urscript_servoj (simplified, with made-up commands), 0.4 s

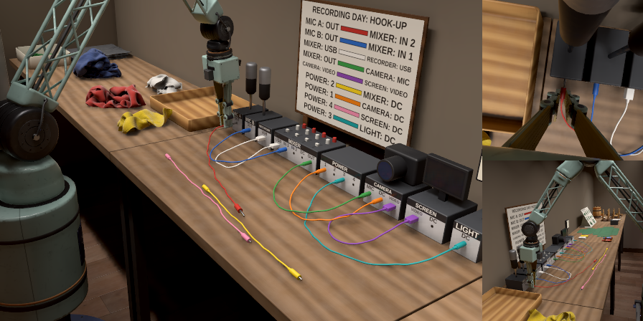R joints -26 32 110 -3 32 16, 700 323 54, 10 2 -99, 22 -98 0, 12. Torso joints 21. Base. Camera 106 -1404 686, 33 86 -40, 94 -35 1
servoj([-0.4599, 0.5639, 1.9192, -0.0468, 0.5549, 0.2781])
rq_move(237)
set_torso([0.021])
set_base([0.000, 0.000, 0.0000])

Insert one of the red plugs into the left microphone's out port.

servoj([-0.4570, 0.5749, 1.8971, -0.0462, 0.5652, 0.2746])
rq_move(251)
